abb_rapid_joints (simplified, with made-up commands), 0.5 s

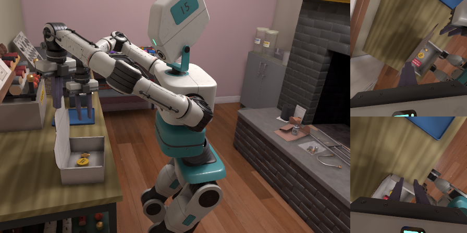R joints 120 34 -113 99 -64 79 -55, 456 -134 968, 0 7 -100, -92 -39 -3, 35. L joints 122 12 -98 60 114 -102 1, 535 81 1123, 9 0 -100, -74 -67 -7, 0. Torso joints 305. Base. Camera 378 1107 1559, -25 -87 -43, -97 24 7
T_ROB_R: MoveAbsJ [120.4,33.7,-112.5,99.0,-63.7,78.7,-54.8], v10, fine, tool0;
T_ROB_R: g_MoveTo 34.8;
T_ROB_L: MoveAbsJ [122.5,12.2,-97.6,59.6,114.1,-101.7,0.6], v10, fine, tool0;
T_ROB_L: g_MoveTo 0.0;
Set_torso [304.6];
Set_base [0.0,0.0,0.0];

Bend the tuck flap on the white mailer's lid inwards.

T_ROB_R: MoveAbsJ [119.8,29.1,-113.7,80.5,-59.1,82.7,-42.4], v150, fine, tool0;
T_ROB_L: MoveAbsJ [122.4,15.6,-97.1,67.9,114.4,-100.0,5.2], v80, fine, tool0;
Set_base [0.0,-0.2,0.0];
